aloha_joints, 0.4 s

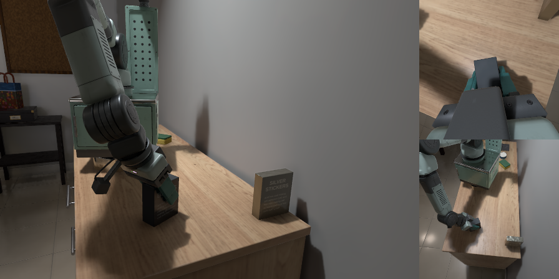R joints 4 61 20 101 14 40 -138, 382 150 59, -39 38 -84, 71 71 0, 43. Camera 949 155 335, -95 16 -25, 16 99 4
[0.064, 1.065, 0.350, 1.768, 0.240, 0.703, -2.403, 0.46]

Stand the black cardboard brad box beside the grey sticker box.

[0.045, 1.009, 0.355, 1.819, 0.305, 0.678, -2.375, 0.45]
